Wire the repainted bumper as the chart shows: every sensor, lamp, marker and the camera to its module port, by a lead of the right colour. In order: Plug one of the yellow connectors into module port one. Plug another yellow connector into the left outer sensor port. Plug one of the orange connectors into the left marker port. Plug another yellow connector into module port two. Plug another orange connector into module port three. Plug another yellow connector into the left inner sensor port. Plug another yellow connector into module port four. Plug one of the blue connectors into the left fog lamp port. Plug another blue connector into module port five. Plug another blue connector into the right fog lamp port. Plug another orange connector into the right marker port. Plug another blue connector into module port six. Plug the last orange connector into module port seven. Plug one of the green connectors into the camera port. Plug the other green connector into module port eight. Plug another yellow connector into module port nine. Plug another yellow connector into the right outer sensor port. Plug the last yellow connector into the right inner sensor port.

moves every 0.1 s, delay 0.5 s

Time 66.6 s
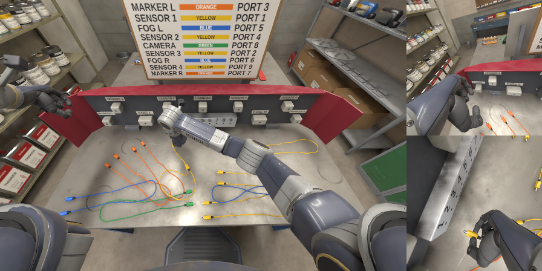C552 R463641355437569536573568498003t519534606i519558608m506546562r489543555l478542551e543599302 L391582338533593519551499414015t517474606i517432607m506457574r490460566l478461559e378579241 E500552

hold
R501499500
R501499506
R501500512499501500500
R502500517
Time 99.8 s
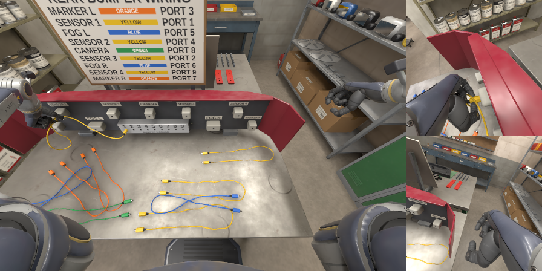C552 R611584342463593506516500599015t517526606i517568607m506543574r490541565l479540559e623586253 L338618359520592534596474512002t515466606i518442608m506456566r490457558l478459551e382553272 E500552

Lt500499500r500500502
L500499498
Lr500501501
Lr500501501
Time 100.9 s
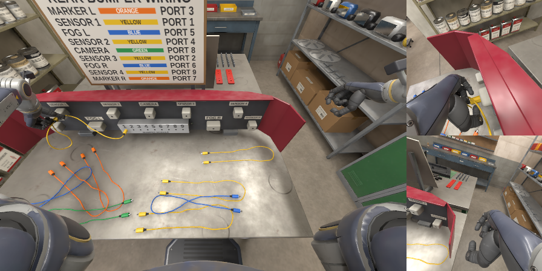C552 R611584342463593506516500599015t517526606i517568607m506543574r490541565l479540559e623586253 L337618359520592534596474512015t517474607i517432608m506457574r490460566l478461560e381553271 E500552

L497481475500498500500
L500487468500494501500
L502502464500488504500
L504518463499482506500
L507531464499476507500
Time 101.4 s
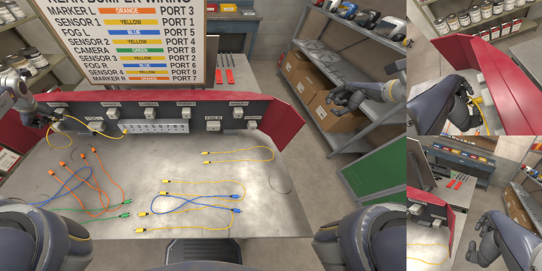C552 R611584342463593506516500599015t517526606i517568607m506543574r490541565l479540559e623586253 L337615357520592534596474512015t517474607i517432608m506457574r490460566l479461560e381551269 E500552

L507537466499473509500
L507540467497471509500
L507540468496472508500
L506539472497475507500
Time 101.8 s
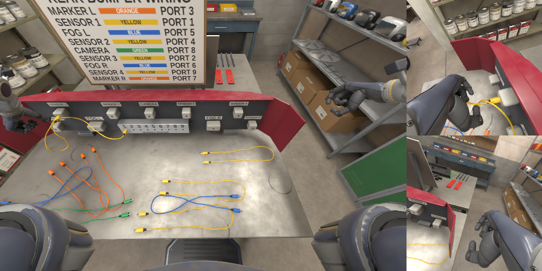C552 R611584342463593506516500599015t517526606i517568607m506543574r490541565l479540559e623586253 L336610345514593535595478521015t517474607i517432608m506457574r490460566l479461560e378544258 E500552

L505537478497480506500
L503532486498487504500
L502526493499494502500
L501518496
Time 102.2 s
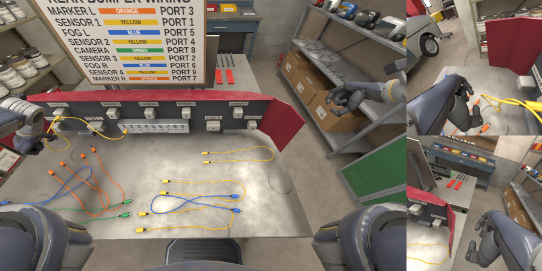C552 R611584342463593506516500599015t517526606i517568607m506543574r490541565l479540559e623586253 L338626330488594533582490557015t517474607i517432608m506457574r490460566l479461560e378545257 E500552

L501510498500499500500
L500504499
hold
hold
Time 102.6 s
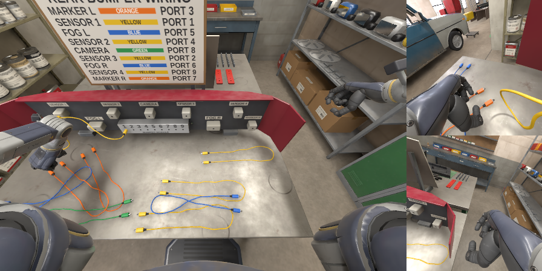C552 R611584342463593506516500599015t517526606i517568607m506543574r490541565l479540559e623586253 L339642320472593524562499578015t517474607i517432608m506457574r490460566l479461560e378555264 E500552

hold
hold
hold
L500500501
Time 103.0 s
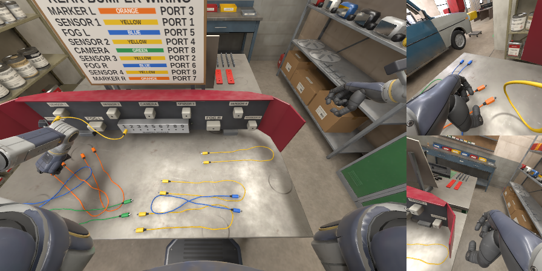C552 R611584342463593506516500599015t517526606i517568607m506543574r490541565l479540559e623586253 L340647319470593523560500580015t517474607i517432608m506457574r490460566l479461560e379558266 E500552

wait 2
L500499499
hold
L499500499
L496504501500499500500
L493509504500497500500
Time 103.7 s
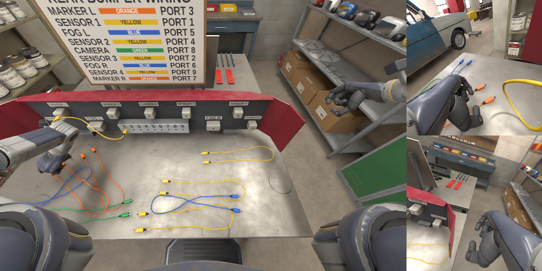C552 R611584342463593506516500599015t517526606i517568607m506543574r490541565l479540559e623586253 L340648320471593523560500580015t517474607i517432608m506457574r490460566l479461560e379559266 E500552

L489516508500496500500
L486520509500495500500
L489520506500496501500
L494517503
L497513501
L499509500
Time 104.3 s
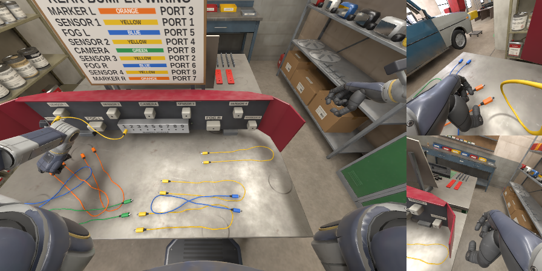C552 R611584342463593506516500599015t517526606i517568607m506543574r490541565l479540559e623586253 L338649321470593522559500580015t517474607i517432608m506457574r490460566l479461560e380561268 E500552

hold
L500503499
hold
Lt500501500
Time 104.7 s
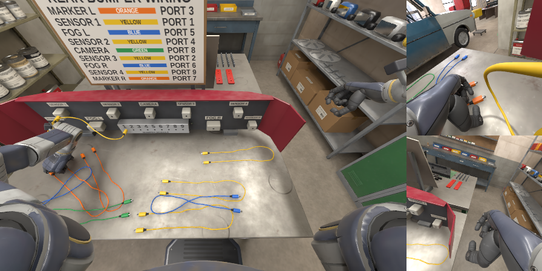C552 R611584342463593506516500599015t517526606i517568607m506543574r490541565l479540559e623586253 L333658324468593520554500584015t517474607i517432608m506457574r490460566l479461560e384570274 E500552

Lt500497500i500504500
Lt500496501
Li500504501
Lt500497501i501504501
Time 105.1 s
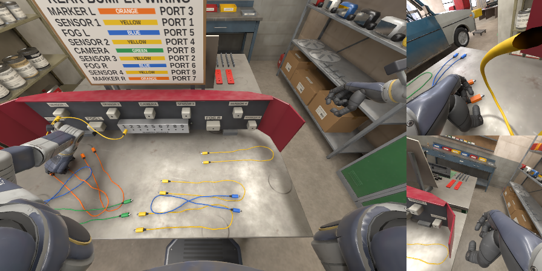C552 R611584342463593506516500599015t517526606i517568607m506543574r490541565l479540559e623586253 L332660324468593520555500584014t517474606i517432608m506457574r490460566l479461560e384572275 E500552

Li501505500
Lt500498500i501505500
Lt499497500i500505500
Lt499497500i500505500
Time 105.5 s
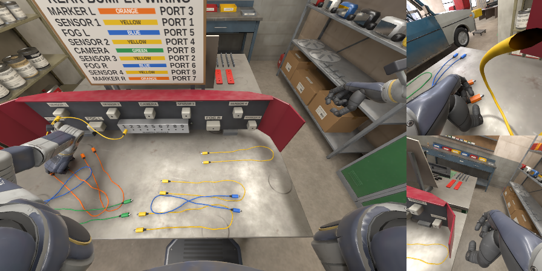C552 R611584342463593506516500599015t517526606i517568607m506543574r490541565l479540559e623586253 L332660324468593520555500584011t518472606i517435607m506457574r490460566l479461560e384572275 E500552

Lt499498499i500503498
Lt501490495i502510494m500500497r500500498l500500498
Lt502483490i504515489r500500497l501500497
Lt502482490i504517489m500500497r500500497
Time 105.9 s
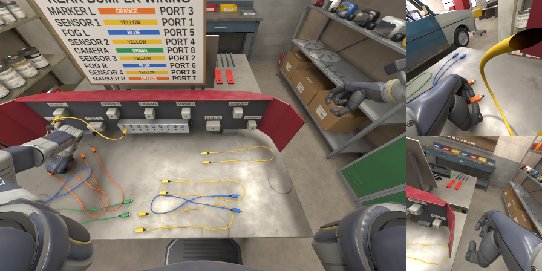C552 R611584342463593506516500599015t517526606i517568607m506543574r490541565l479540559e623586253 L332660324468592520555500584006t518469606i519440608m506457574r490460566l479461560e384572275 E500552

L501501499t502481490i504518489m500500497r500500497l501499497
L501498499i504518490m500500497r500500497
L501494499m500500497r500500497l500500498
L500483499t502483491i504517490m500500497r500500497l500500498
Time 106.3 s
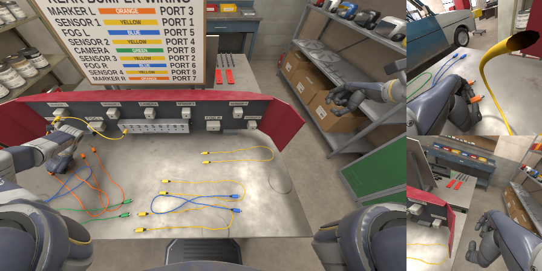C552 R611584342463593506516500599015t517526606i517568607m506543574r490541565l479540559e623586253 L332660324468593520555500584003t518467606i518442607m506457574r490460566l478461559e384572275 E500552

L500473499t501488494i503513493m500500497l500500498
L500465498t501492496i502509495m500500497r500499497l500499498
L500462499m500500497l500499498
L500468499i502509495l500499498
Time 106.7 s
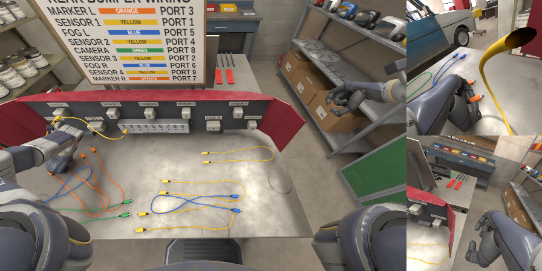C552 R611584342463593506516500599015t517526606i517568607m506543574r490541565l479540559e623586253 L332660324468593520555500584001t518466605i519443607m506456569r490460561l479460556e384572275 E500552

L501479499t500492496m500499498r499499499
L500490499l500499499
L499496499m500499499r500498499
hold
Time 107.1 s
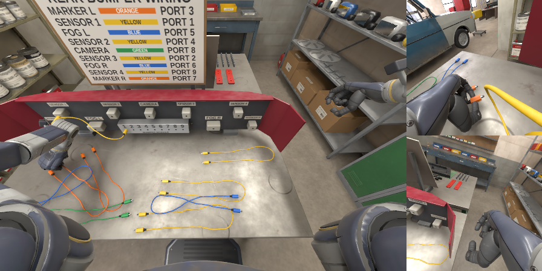C552 R611584342463593506516500599015t517526606i517568607m506543574r490541565l479540559e623586253 L333650324468593520555500584001t518466606i518443608m507456565r490460558l479460553e382564272 E500552

hold
hold
hold
hold
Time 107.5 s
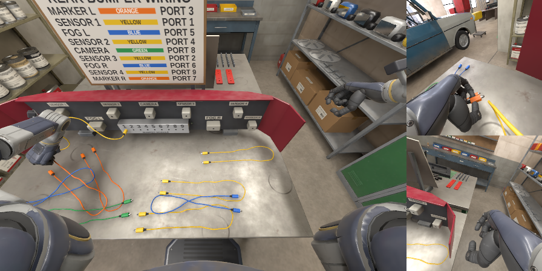C552 R611584342463593506516500599015t517526606i517568607m506543574r490541565l479540559e623586253 L333640324468593520555500584002t518466606i519442608m506456563r490459556l478458551e381558270 E500552

hold
Re500500502 Le498511495
Le496522490
Le497523490
Le499522492
Le500523494
Le501524494
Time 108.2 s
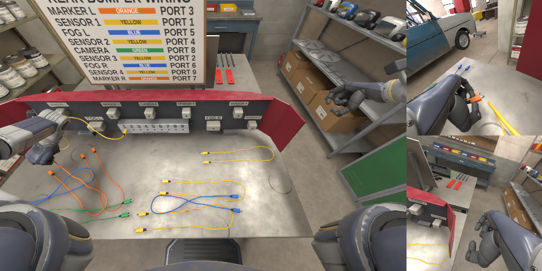C552 R611584342463593506516500599015t517526606i517568607m506543574r490541565l479540559e623586253 L332640324468593520555500584002t518466606i519442608m506455562r490457556l478458551e381557270 E500552

Le502523495
L501496499501502500500e501515492
L503492498501506500500
L505484495501513501500
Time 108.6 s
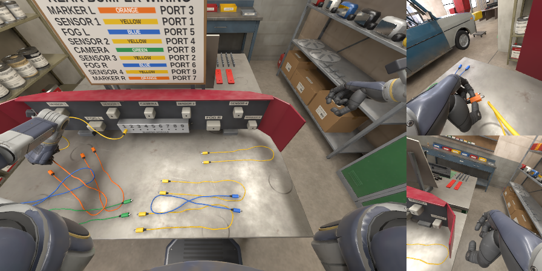C552 R611584342463593506516500599015t517526606i517568607m506543574r490541565l479540559e623586253 L332640324469593520555500584002t518466606i519442608m506455562r490457556l478458551e379566266 E500552

L508475493501521501500
L511469491501526500500
L512466491500529500500t502491495i502511494
L512465491500531501500t502488494i502513493
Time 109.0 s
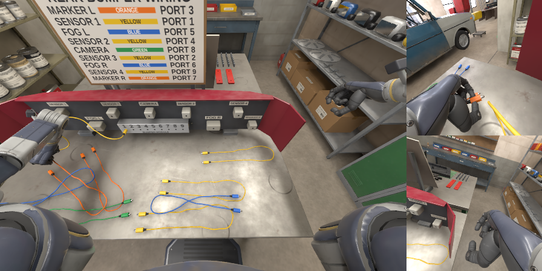C552 R611584342463593506516500599015t517526606i517568607m506543574r490541565l479540559e623586253 L333639324469593521555500583002t518466606i519442608m506455562r490457556l478458551e380575262 E500552

L512464491501531501500t502486492i502514491e500480453
L512464491501531500500t502484491i501516489e504482454
L511464492501530499500t503482490i503517489e507485455
Re499497499 L508470494502524500500t503481489i504518488e508487467
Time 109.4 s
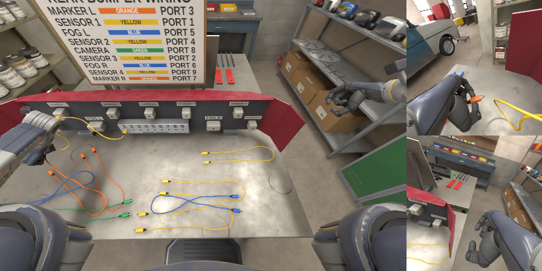C552 R611584342463593506516500599015t517526606i517568607m506543574r490541565l479540559e623586253 L336630322475592530577499564002t518466606i519442608m506455562r490457556l478458551e376569248 E500552

L506483495502515500500e506492479
L504489497501509499500t502484491i504516490e504499487
L503489498501507499500t501488494i502512493r499499499l500500499e503505490
L503489497501507500500t501492497i502508496m500499499e503509491
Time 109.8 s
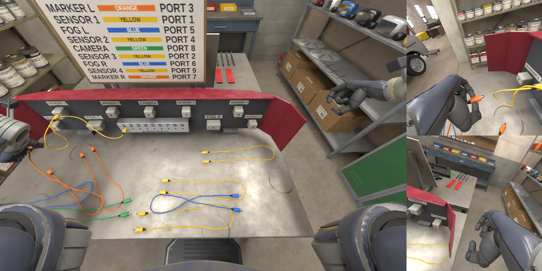C552 R611583342463593506516500599015t517526606i517568607m506543574r490541565l479540559e623585254 L342613319491592538597500523002t518466606i519443607m506455562r490457556l478458551e375559227 E500552

L504489498501508500500i499509495e503518493
L505488501501509500500t502492496m500500501e503552504
L505484496502509499500l501500501e509577511
L510472489505512498500t501490494i502510494r500500501e513565509
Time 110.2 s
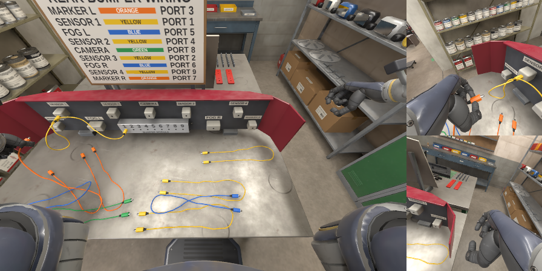C552 R611584342463593506516500599015t517526606i517568607m506543574r490541565l479540559e623586254 L345605318501591541600500498002t519466606i518443607m506455562r490457556l478458551e378556217 E500552

L516455487508516497500t501488493i503512493e510536507
L521446486511516496500t501486492i503514492e506525513
L523442486512514494500t501484491i502516490e501518523
L524441487513513494500t502482490i502518488e498513531
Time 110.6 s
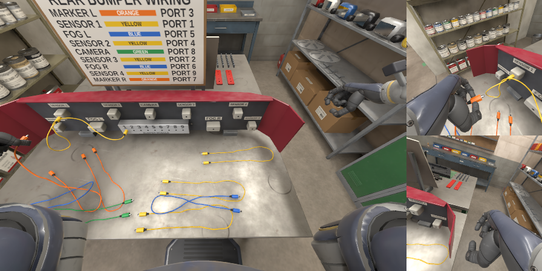C552 R611584342463593506516500599015t517526606i517568607m506543574r490541565l479540559e623587254 L347600318506591542599500484003t519466607i518443608m506454562r490456555l478458550e379568215 E500552

L523442487513514494500t502481489i503518487e494500527
L524442487513514493500e491487515
L524441487513514493500i504518488e489479508
L523441488514513493500e490478508
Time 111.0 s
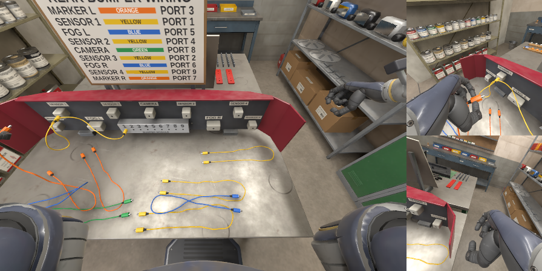C552 R611584342463593506516500599015t517526606i517568607m506543574r490541565l479540559e623586254 L354582313520585549594499465002t519466606i521443608m506455563r490457556l478458551e384588219 E500552

L522442489515513492500
L519444491518513490500
L516446493521513489500
L513448495523513487500
